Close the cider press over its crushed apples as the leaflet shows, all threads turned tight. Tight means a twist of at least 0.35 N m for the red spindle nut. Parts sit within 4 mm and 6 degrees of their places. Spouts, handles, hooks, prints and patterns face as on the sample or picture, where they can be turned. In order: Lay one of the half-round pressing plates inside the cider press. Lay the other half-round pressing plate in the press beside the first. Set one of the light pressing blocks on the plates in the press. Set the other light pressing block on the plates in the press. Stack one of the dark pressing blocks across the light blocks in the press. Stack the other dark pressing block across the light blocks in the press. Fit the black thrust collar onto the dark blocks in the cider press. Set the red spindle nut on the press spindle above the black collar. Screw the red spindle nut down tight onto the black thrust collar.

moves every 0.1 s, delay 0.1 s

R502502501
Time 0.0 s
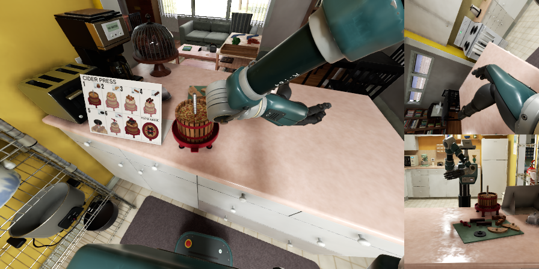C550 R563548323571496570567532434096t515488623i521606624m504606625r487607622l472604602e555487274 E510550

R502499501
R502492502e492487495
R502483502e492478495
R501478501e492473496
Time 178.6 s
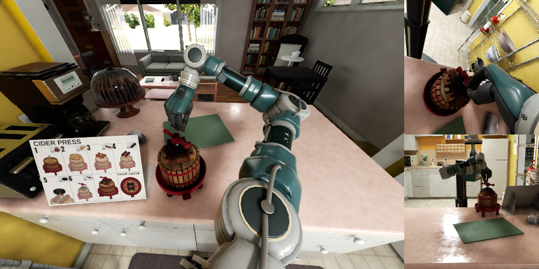C542 R482576345493600503453499412000t516544622i523554624m506553624r490540564l479539558e562559335 E439541

R509513493498486494500t499493503i501502502m500504502
R510513485i501502501r500500502l500500502
R509510474r500500501l500500501
R505505460t500499500
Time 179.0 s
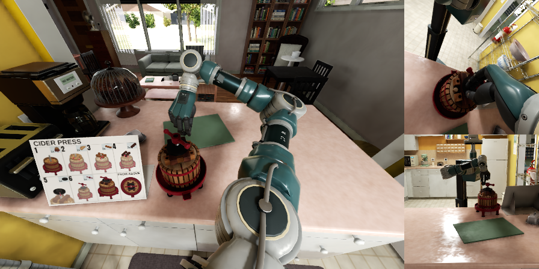C542 R486581342500600500467500406005t515537625i524557626m506557625r490540565l479539559e560559336 E439541

R492502454r500500501
R475501458
R461502473
R453502492e461496521
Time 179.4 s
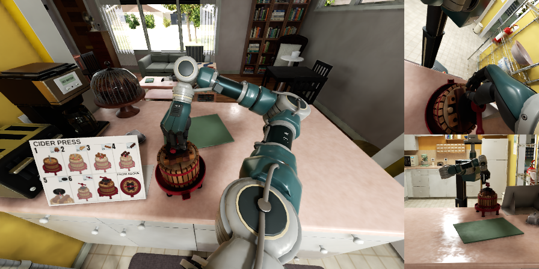C542 R480582326500600500467500406005t515537624i524557626m506556625r490540566l479539559e561559336 E439541

R455502512500500500500e459494519
R463502529
R480502541
R500501546
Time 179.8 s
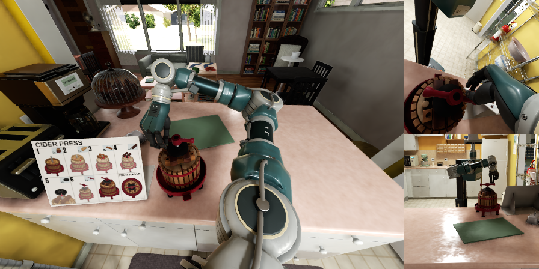C542 R464584333500600500467500406004t516538624i524557626m506557626r490540566l479539559e547559343 E439541

R521500541
R538501529
R546501511t499498501
R547501491e539503483
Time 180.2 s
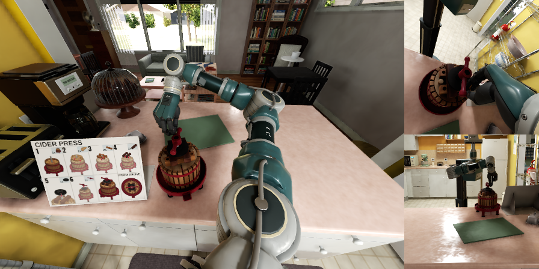C542 R474584348499600500467500406005t515537624i524557626m506557626r490540566l479539559e548559342 E439541

R539500473t500499500
R526501458t501501500
R506501451
R486502452m501503501
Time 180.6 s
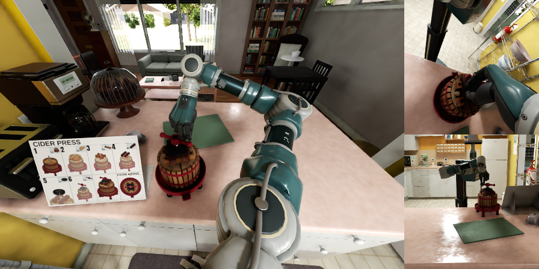C542 R487583337499600501467500406005t515536625i524557626m506555625r490540566l479539559e562558335 E439541

R469502464
R457502480
R453502500m500501500e458499521
R456502518
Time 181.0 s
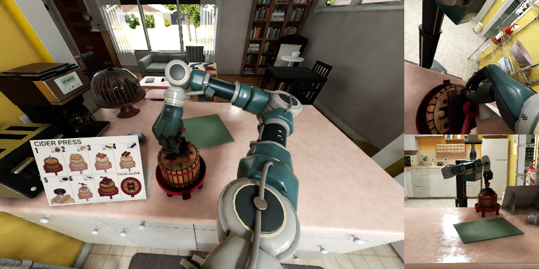C542 R474583325500600500467500405005t515537625i524557626m507557625r490540566l479539559e557558338 E439541

R470502533
R487502544
R508500545t498498500
R527500538
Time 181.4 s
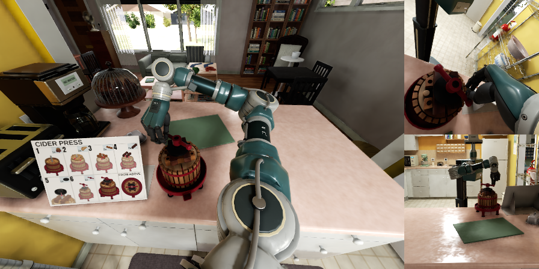C542 R464585340500600499467500406004t516538625i524557626m507557625r490540566l479539559e544560344 E439541

R541501523m500499500
R548501504t500498500
R545501484
R536500466t501500500
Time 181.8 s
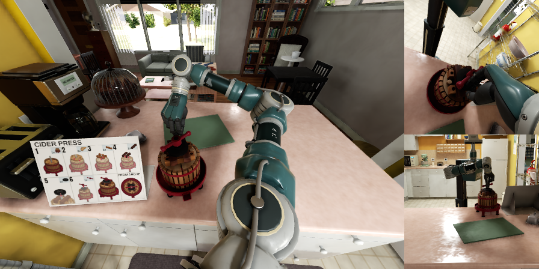C542 R480585347499600500467500406005t514536624i524557626m506556625r490540566l479539559e553559340 E439541

R518501455m500503501
R499502450
R479502457m500503501
R464502469
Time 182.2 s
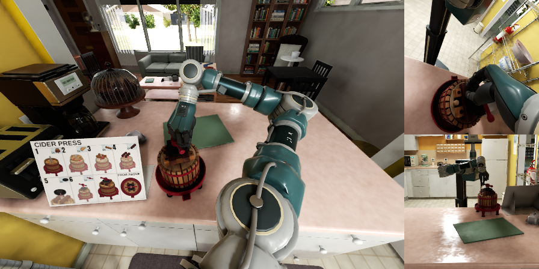C542 R485585330500600501467501406005t515537624i524557626m506556625r490540566l479539559e564557333 E439541

R455502488
R452502507
R461502525
R475502539m500499500
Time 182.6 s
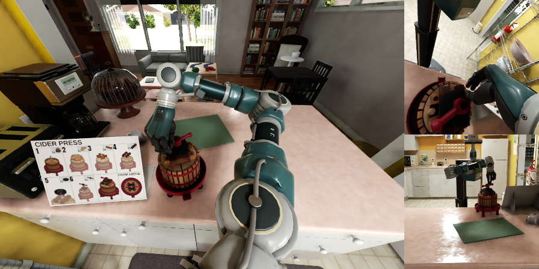C542 R468586328500600500467500405005t516537624i524557626m506558626r490540566l479539559e552559341 E439541

R490501537
R499501523t499499500
R502500508
hold
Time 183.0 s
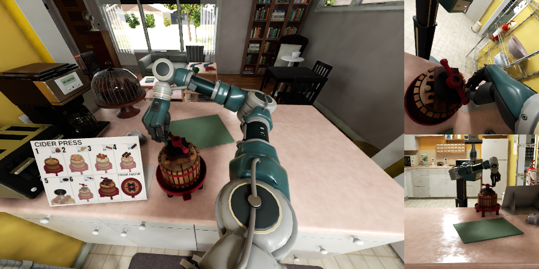C542 R464586340500600499467499406004t515538624i524557626m506557626r490540566l479539559e543561344 E439541

hold
hold
R515500512
R531499523
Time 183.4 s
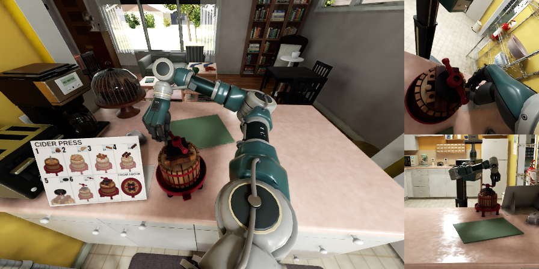C542 R464586341500600500467500405005t515537624i524557626m506557626r490540566l479539559e543561344 E439541

R546499519
R549500502
R545501481
R534501464
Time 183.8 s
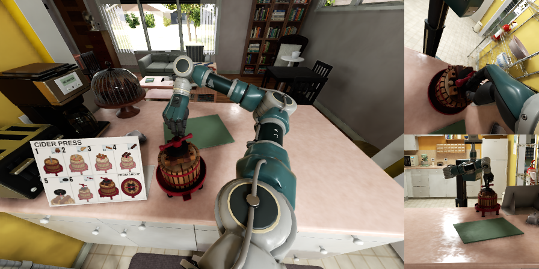C542 R481585346499600500467500406004t515537624i524557626m506555625r490540566l479539559e555559339 E439541

R514501453m500502500
R496502451m500503501
R476502459
R462502471m500503501
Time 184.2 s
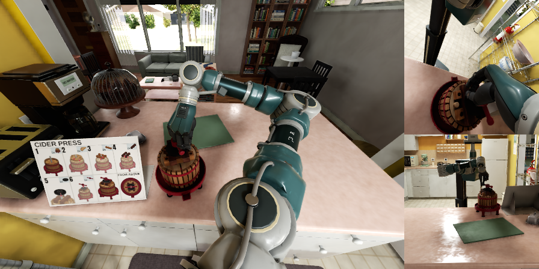C542 R485586329500600501467501406005t515537624i524557626m506556625r490540566l479539559e565556333 E439541

R453502491
R453502509
R463502528
R476501539
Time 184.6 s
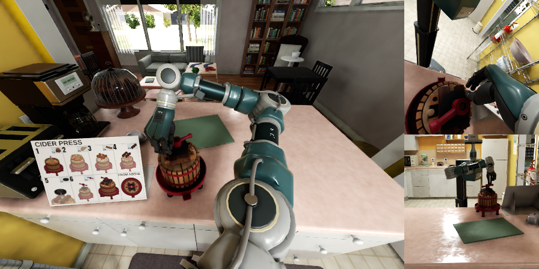C542 R468586327500600500467500405005t516537624i524557626m506558625r490540566l479539559e552559341 E439541

R492501537m500499500
R503501527
R508500516
R507500509
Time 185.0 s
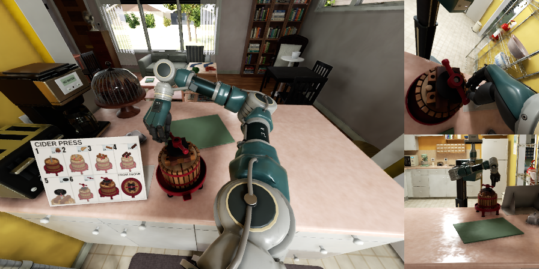C542 R465586341500600500467499406004t515538624i524557626m506557625r490540566l479539559e544561344 E439541

R504500504
R502501502t500498501
hold
hold
